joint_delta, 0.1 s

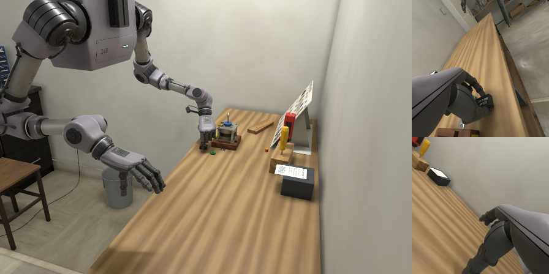R joints -40 8 138 0 -40 0, 323 -291 177, 35 -8 -93, 93 13 34, 96, tips 15 -12 123, 26 105 124, 5 106 125, -16 106 122, -40 102 103. L joints -24 36 110 67 -60 -67, 299 331 30, 6 -1 -100, -41 91 -3, 9, tips 14 -30 124, 22 -65 125, 5 -44 66, -12 -41 58, -27 -38 54. Torso joints 588. Base. Camera 698 -911 658, -27 87 -41, 95 31 3

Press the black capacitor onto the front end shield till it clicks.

R500501500500500501500 L480459528416538600491t502488497i499512496m500500498r500499498l500499498 B500500500
